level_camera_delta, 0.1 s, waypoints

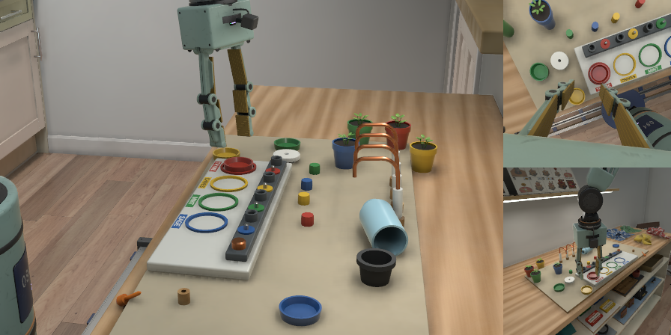R -43 464 1357, 12 99 -9, -63 0 -78, 68. Base. Camera 1412, 0 37 93, 100 1 0

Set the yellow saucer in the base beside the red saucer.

R493497526501527501500 B500500500
